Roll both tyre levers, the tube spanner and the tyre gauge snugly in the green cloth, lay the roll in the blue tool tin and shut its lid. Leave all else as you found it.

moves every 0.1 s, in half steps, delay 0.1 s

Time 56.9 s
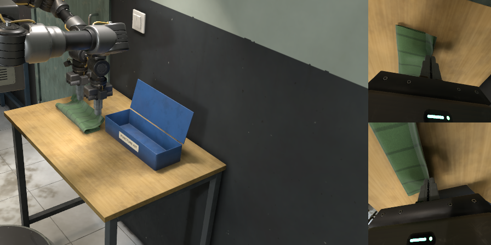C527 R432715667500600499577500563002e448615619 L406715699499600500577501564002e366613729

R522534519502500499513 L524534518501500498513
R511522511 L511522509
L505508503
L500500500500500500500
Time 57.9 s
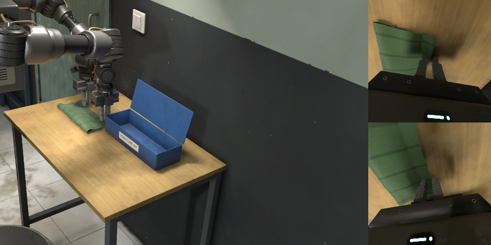C527 R436721671500600500577500564015e445618620 L410721702500600500577500564015e367616728

R512466505500500500530 L508468508500500500531
R494452487 L489452497497500497500
R467450461500500500540 L456450475493500496540
R442464441500500500540 L430462457489500491540
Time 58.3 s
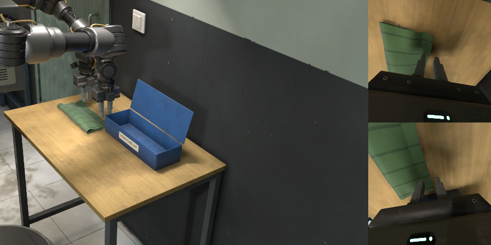C527 R435713668500600500577500563041e450613618 L407713701502600498577500564035e363611731

R434480433500500500540e527486478 L419480448487500489540
R440494442498500501537 L430492455487500491540
R458498460 L452496468490500494528
R480502479 L477500484
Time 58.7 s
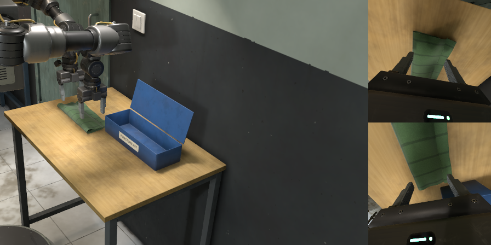C527 R423710657501600500577499563092e454611614 L394710693508599491577500564091e351612738

L492502494498500499500
L499500498
hold
hold
